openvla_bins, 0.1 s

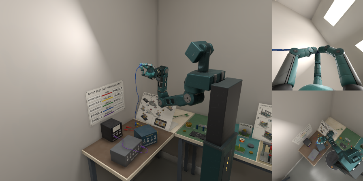R 42 -172 1179, -64 -33 -69, 36 -93 10, 8, tips 0 -10 148, 10 6 149, -13 8 151. Base. Camera 867, -4 -95 -31

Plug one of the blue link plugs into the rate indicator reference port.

118 128 128 113 132 113 0 128 128 128 128 128 128 128 128 128 128 128 128
